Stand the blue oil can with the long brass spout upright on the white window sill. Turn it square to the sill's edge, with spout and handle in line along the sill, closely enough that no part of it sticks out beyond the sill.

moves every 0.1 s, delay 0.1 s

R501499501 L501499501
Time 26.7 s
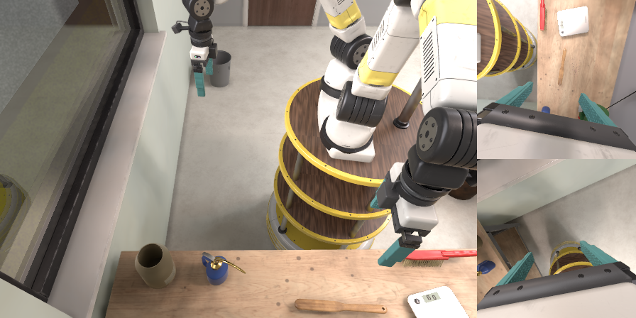C551 R473662462500600500515500599110e551568494 L570639315500600500484500401110e588555399

L498501502500501500500
L493505504499502499500
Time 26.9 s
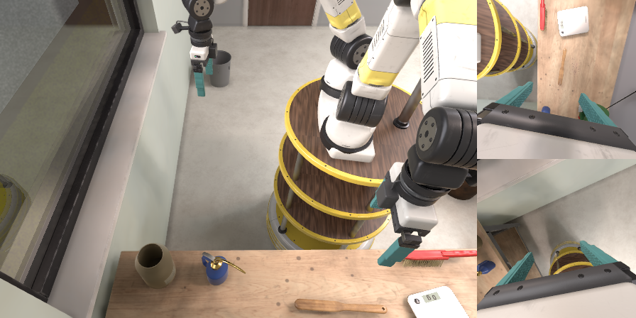C551 R473662462500600500515500599110e551568494 L570639315500600500484500401110e588555399

L485511507498504498500
L476517510498507497500
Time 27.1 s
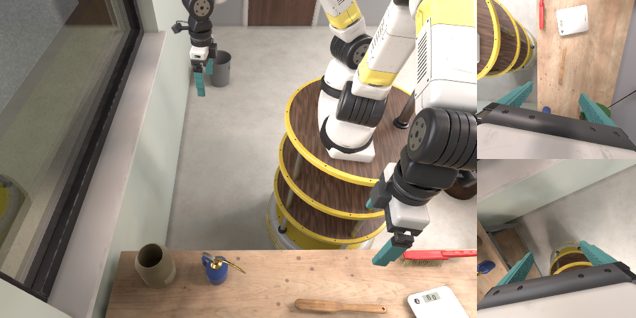C551 R473662462500600500515500599110e551568494 L566642316502600499481499402110e588555400

L468522512497509495500
L463526513496510495500
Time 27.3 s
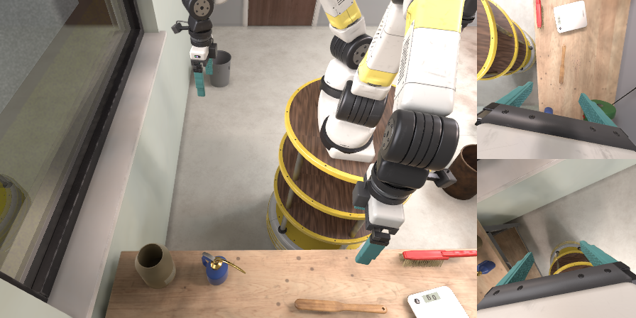C551 R473662462500600500515500599110e551568494 L561646318504600497476498403110e587555400

L461527514496510495500
L461527515496510495500
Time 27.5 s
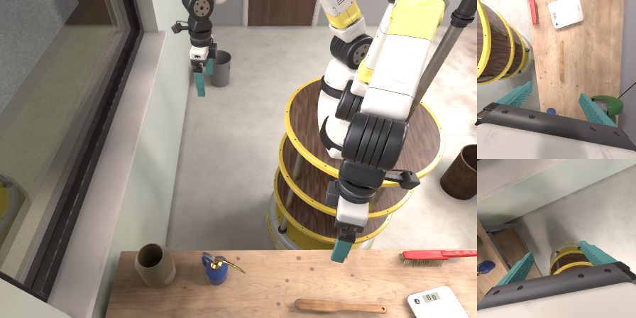C551 R473662462500600500515500599110e551568494 L550654322509599493466496406110e585555398

L461528515496511495500
L461528514497511495500
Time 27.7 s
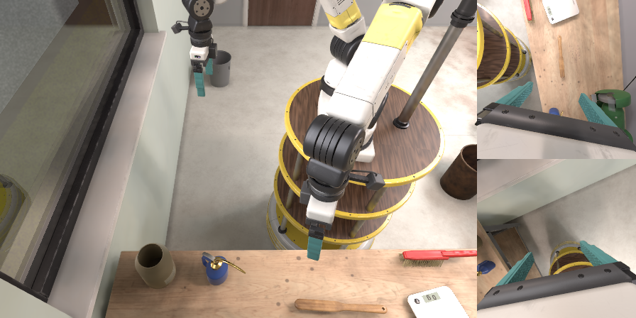C551 R473662462500600500515500599110e551568494 L541660325513599489458495409110e582556396

L460528514497510495500
L460527514496510495500
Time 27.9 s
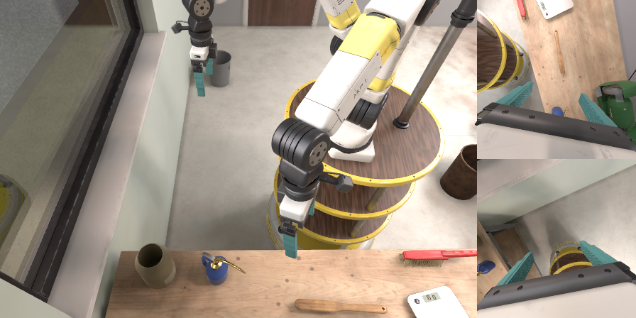C551 R473662462500600500515500599110e551568494 L534665327515598487453495412110e579557394

L461527514496511495500
L460528513496511495500
